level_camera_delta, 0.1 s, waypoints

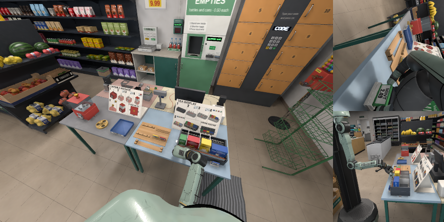R 106 850 427, 16 82 54, -95 -1 30, 33, tips 18 19 149, 19 90 150, 8 54 76, -14 52 68. Base. Head 51 43. Camera 896, 0 68 73, 100 0 0

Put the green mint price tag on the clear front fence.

R500496500500500500505t500496500i500504500m500499500r500500500 B500500500 E496500
